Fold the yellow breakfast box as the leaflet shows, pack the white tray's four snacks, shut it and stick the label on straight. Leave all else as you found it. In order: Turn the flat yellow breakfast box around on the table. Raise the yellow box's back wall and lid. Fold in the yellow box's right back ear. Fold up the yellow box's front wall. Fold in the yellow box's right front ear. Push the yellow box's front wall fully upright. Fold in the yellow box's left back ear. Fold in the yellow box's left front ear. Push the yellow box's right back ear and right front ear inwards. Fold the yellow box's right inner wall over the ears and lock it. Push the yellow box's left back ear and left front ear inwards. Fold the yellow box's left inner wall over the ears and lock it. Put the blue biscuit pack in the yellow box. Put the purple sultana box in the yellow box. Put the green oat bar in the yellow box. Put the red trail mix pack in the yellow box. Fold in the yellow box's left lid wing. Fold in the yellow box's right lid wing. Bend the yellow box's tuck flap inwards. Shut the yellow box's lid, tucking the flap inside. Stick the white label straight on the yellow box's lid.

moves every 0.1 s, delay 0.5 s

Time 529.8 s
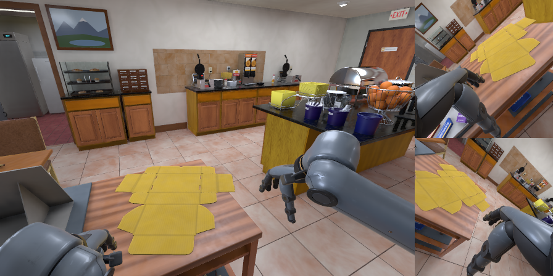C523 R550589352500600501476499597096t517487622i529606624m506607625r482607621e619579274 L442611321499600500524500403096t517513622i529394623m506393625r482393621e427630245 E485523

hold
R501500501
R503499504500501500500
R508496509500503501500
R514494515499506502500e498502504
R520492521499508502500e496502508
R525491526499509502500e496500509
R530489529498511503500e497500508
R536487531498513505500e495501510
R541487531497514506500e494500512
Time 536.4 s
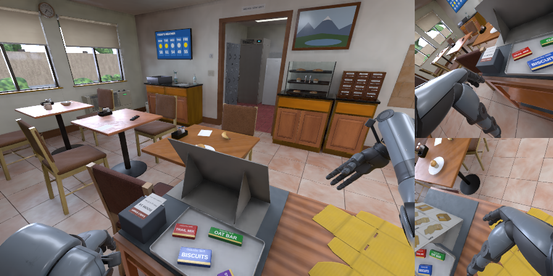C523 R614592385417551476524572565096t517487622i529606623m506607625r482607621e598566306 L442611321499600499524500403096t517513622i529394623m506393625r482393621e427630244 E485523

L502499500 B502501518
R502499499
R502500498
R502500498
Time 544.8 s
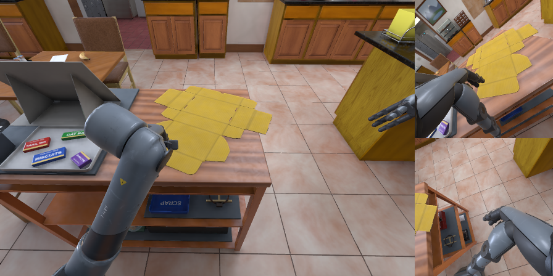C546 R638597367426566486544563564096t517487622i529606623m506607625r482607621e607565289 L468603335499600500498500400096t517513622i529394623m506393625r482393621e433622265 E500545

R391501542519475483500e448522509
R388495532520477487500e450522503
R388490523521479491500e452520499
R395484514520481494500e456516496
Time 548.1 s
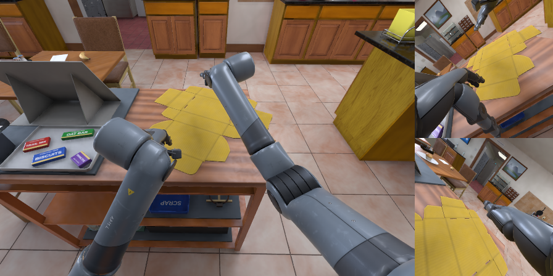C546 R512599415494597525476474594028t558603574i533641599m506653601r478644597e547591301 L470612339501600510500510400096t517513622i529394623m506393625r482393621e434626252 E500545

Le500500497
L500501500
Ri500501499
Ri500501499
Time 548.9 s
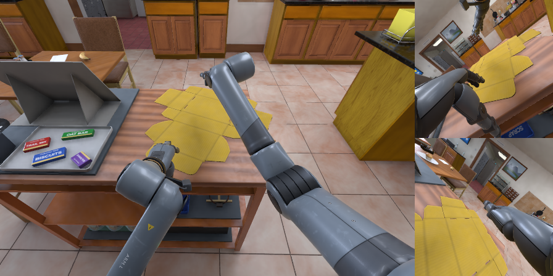C546 R512599415494597525476474594027t558603574i533639601m506653601r478644597e547591301 L474622339501597526497526403096t517513622i529394623m506393625r482393621e435627237 E500545

Ri500501499 Lt504411452i503475480m500466480r497470480
Ri500500499 Lt481439464i502488488m500483488
Li500496496m500492491r499488489
Ri500501498 Lt488491496i500500499m500496496
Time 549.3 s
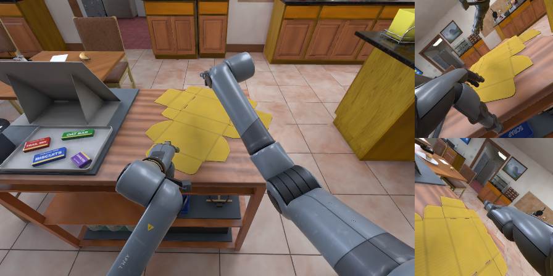C546 R512599415494597525476474594027t558603574i533640600m506653601r478644597e547591301 L474622339501597526497526403096t531505624i530390622m506390624r482392621e435627237 E500545

Lt495497499i501496495
R500508500i500502498 L500508500r500499499e492499498
R500519500i500501499e509506498 L500519499e488499492
R499534500e518509497 L500533499e490498485
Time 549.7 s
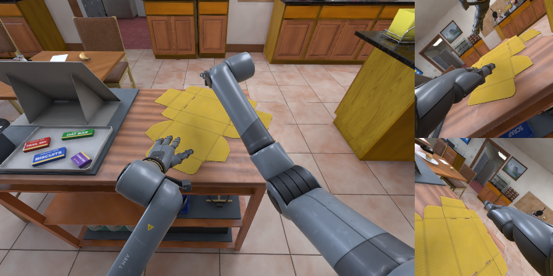C546 R512599415494597525476474594028t558603574i533641599m506653601r478644597e547591301 L474622339501597526497526403034t572406578i533361602m506351606r479361602e435627237 E500545

R501546500e522510496 L500542500e493498481
R501552500e522508496 L500536500e496498484
R501553500e519505497 L500523499e498498490
R500551500e514502498 L500511499e499499495
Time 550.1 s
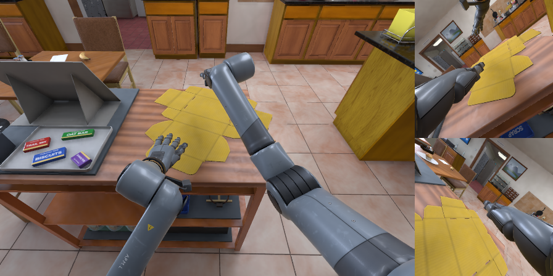C546 R512600415494597525476474594028t558603574i533642597m506653601r478644597e547592301 L474624339501597526497526403027t559397574i533361601m506347601r478356597e434627237 E500545

R500549499e505503498 L500505500e500499498
R500540499e497504497 L500504500e500500499
R500531500e493504497 L500508500e500499498
R500521500e493502498 L500513500e499499497
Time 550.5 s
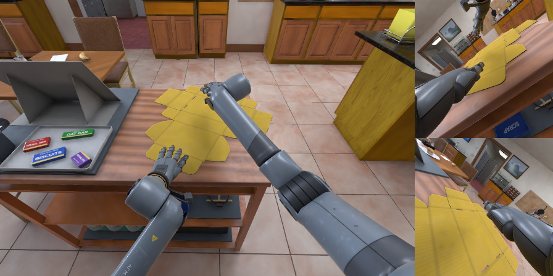C546 R511621415494597525476474594028t558603574i533643596m506653601r478644597e556595299 L474639339501597526497526403027t558397574i533361601m506347602r478356597e431626229 E500545

R500516500e494501499 L500514500
R500512500500501500500 L500512500
R500508500 L500509500
R500505499m500499501 L500506500i500497496
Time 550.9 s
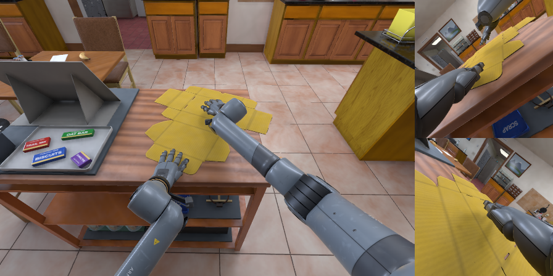C546 R511640415494597525476474594028t558603574i533643596m506653601r478644597e556597298 L474642339501597526497526403027t558397574i533361601m506347602r478356597e430626228 E500545

Lm500499498
Rm500498503 Li500498497
Ri500499501m500497503 Li500498497
R500503500m500497504 Li500498496m500502502
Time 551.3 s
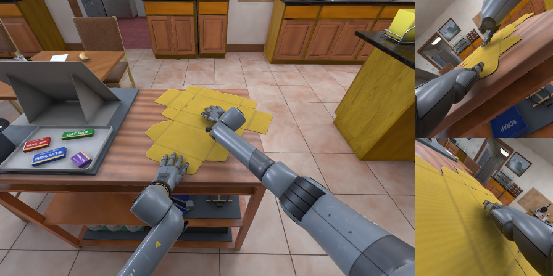C546 R511646415494597525476474594029t558603574i533643596m506654600r478644597e554597298 L474647339501597526497526404027t558397574i533359599m506347601r478356597e430626227 E500545

Rm500496504 Li500499496
Rr500499502 L500503501i500499496m500501502
R501504500i500499502r500498502 Li500501499m500501502
Rm500496505r500499501 L500503500i500500499m500502503
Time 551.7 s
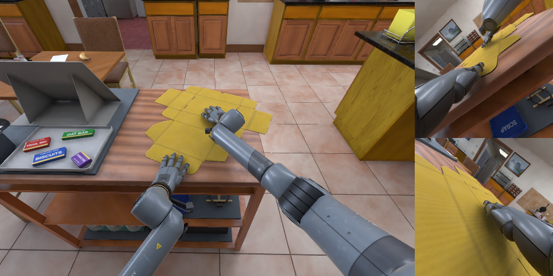C545 R511647415493596526476473593030t558603574i533643596m506655599r478645596e554597298 L474648339501596527497527404029t558397574i533358598m506346600r478356597e430626227 E500545

Li500502503m500502502
Ri500499500r500498501
Ri500499501m500495505r500498502 Li500502503
Ri500499500m500495505 Lm500504504
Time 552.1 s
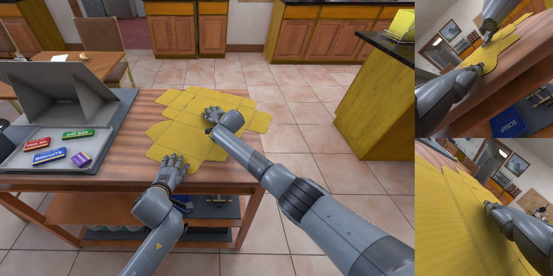C545 R511647415493596526476473593029t558603574i533643596m506654600r478645596e554597298 L474648339501596527497527404029t558397574i533357595m506346599r478355596e430626227 E500545

Ri500499501m500495506 Li500500501m500504505
R502504498m500495506r500498502 L495503502i500501502
R504504495i500499502 L488503503m500504505r500501501
R507505491 L478504506498501500500i500500501
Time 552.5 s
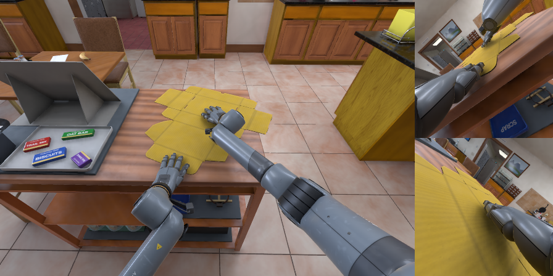C545 R511647415493596527476472593029t558603574i533643596m506654600r478645597e554598298 L474649339501596527497527404029t558397574i533358596m506345599r478355596e430626227 E500545

R509505487498499500500m500494506r500498503 L470504509498502500500m500504505r500502501
R512505484r500499502 L465504513498502500500m500505505
R513505482i500498502m500494506r500498502 L462503517498502500500i499500500
R513505481i500497502m500494506r500499501 L462503521498502500500r500501501
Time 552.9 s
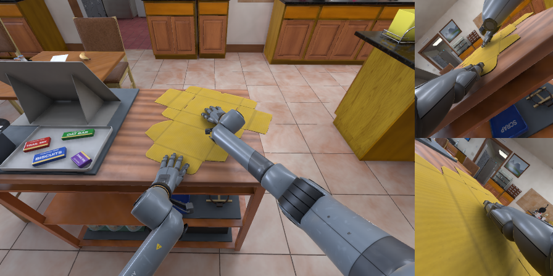C545 R512647415493596527476472593029t558603574i533643596m506654600r478644597e555598297 L473648340501596527496527404029t558397574i533357596m506346600r478355596e429625227 E500545

R513506479497500499500i500498502 L463504524497502499500
R512506478i500499500m500494506 L466504526497503499500i500501500m500505505r500499500
R511506478497500500500m500494507 L469504528497503500500i500499499m500505506
R510506478497499500500i500499500 L472504531497502500500i500500499m500505506r500501501
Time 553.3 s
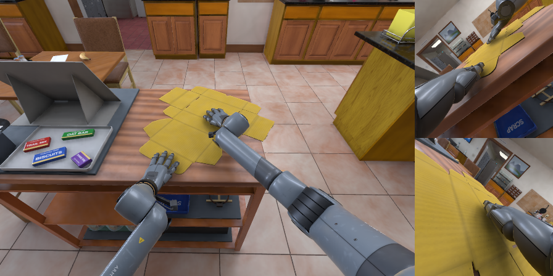C545 R514647410493596527475472593029t558603574i533643597m506653601r478644598e561603293 L463649343502596528493528404029t558397574i533357596m506346600r478356596e422624228 E500545

R509506477i500498502 L475504534497502500500i500499498r500501501
R508506477r500500501 L480504535498502500500i500499498
R507506477i500499502 L483504537498502500500i500500499
R506505478497500499500 L487504538497503500500
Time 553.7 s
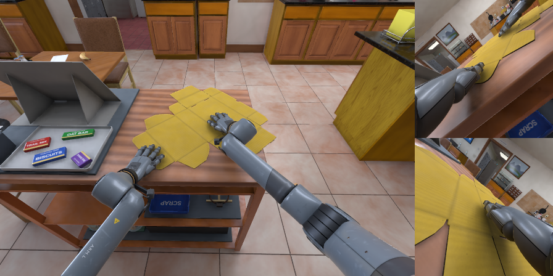C545 R519647401493596527474472592028t558603574i533642597m506653601r478644597e569608286 L448649353504596528488528405028t558397574i533358597m506347601r478356596e412620234 E500545

R505505478497499499500r500497503 L491503539497503500500i500501501
R504506478i500499501m500493508r500496504 L495503539497503500500
R503506477i500500501r500497503 L499504539497503500500
R501506475497499500500r500499500 L504504537498503500500
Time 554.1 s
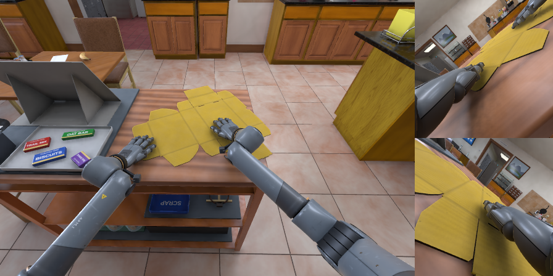C545 R522647392492596527473472592028t558603574i533642597m506654601r478644597e575613278 L438649366504596528483528406028t558397574i533357596m506347601r478356597e406616246 E500545

R500506474r500500499 L508504535498503500500
R499505472497499499500m500492507 L512504532498503500500
R499505471i500498502 L515504529497503500500
R498505472497499499500i500497502r500499501 L517504525497504500500
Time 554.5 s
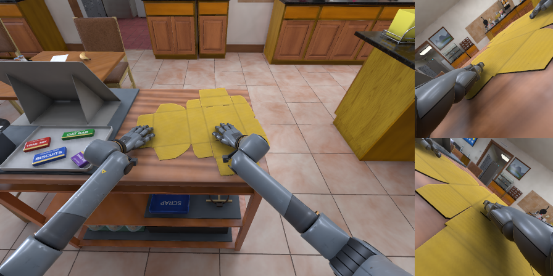C545 R523647381492596527472472592028t558603574i533642597m506653601r478644598e580616268 L434649385506596527478528407028t558397574i533358596m506347601r478356597e405611266 E500545

R498505475i500498501r500500501 L518504521
R498506481i500500499m500492508 L515504516498502501500
R498506486497499499500 L512504511498502501500
R498505492 L507504506
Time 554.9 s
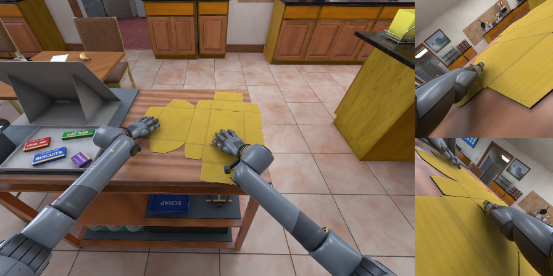C545 R523647370492596527471472592029t558603574i533643597m506653601r478644597e583619259 L438649399507596527474528408028t558397574i533358596m506347601r478356597e411606279 E500545

Rm500492509r500499500
Rr500500499
Rr500499500
R500505499r500499501 L502504501
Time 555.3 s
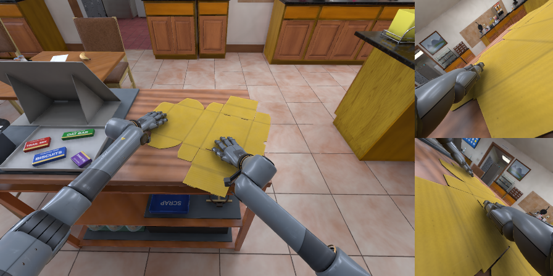C545 R522647362492596527471472591028t558603574i533642596m506653601r478644597e584620254 L444649406508596527471528409028t558397574i533358596m506347602r478356597e415604285 E500545

R498505497r500500501 L504504503m500504505
R496505494r500501500 L507504505
R493505489r500500501 L511505508
R491505485 L515505511
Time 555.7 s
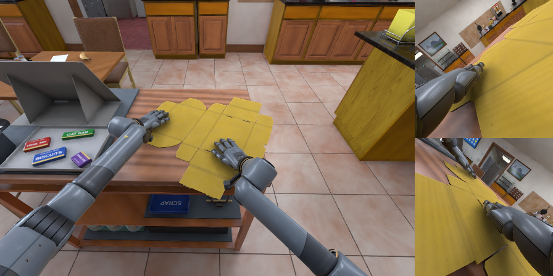C545 R522647360492596527471472591028t558603574i533643596m506653601r478644597e584620253 L445649407508596527470528409028t558397574i533358596m506347602r478356597e417604287 E500545

R489505482 L520504513m500505505
R487505481r500501499 L523504515497502501500
R486505481498498499500 L525505514497503501500
R485505481r500500499 L527505513498504501500
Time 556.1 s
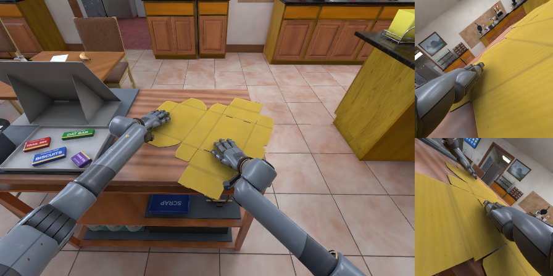C545 R521647359492596527471472592029t558603574i533643596m506653601r478645597e584621252 L446649408508596527470528409028t558397574i533358596m506347602r478356597e418603287 E500545

R484505481497498499500r500499501 L529504510498504501500m500505505
R484504482 L531504507497504501500
R484505482497498499500m500491509 L532504504497504501500
R484505482 L533505501498504501500
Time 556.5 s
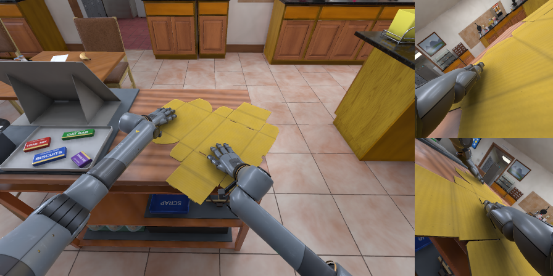C545 R516647351491596527471472591028t558603574i533642596m506653601r478645596e581623246 L454649415509596527469528409028t558397574i533358596m506347601r478356597e427600295 E500545

R484505482497498499500 L534505498498504501500
R484505482 L536504496497504501500i500501501m500505506
R484504484497498499500 L536504493497504501500i500500501
R485504486 L537504491i500501501
